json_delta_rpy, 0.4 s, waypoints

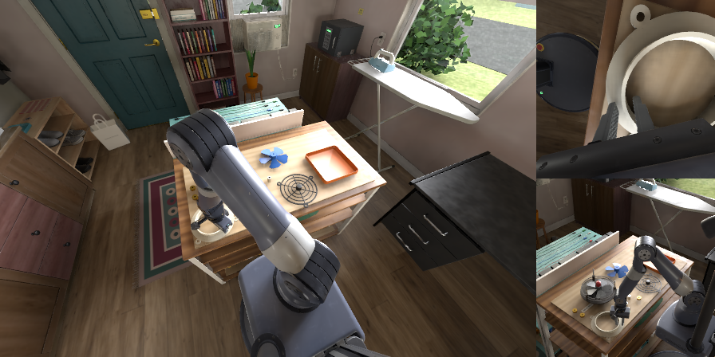R 379 194 33, 0 0 -100, 86 52 0, 26. Base. Head -22 52. Camera 11 126 796, 57 -23 -79, -37 -93 0

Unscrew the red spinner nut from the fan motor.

{"arm": {"position": {"x": 6.8, "y": -2.7, "z": 59.2}, "rotation": {"roll": 0.1, "pitch": 0.0, "yaw": -11.5}, "grip": 0.42}, "base": {"forward": 0.0, "left": -0.1, "turn_left": 0.0}, "head": {"pan": 0.2, "tilt": -0.2}}
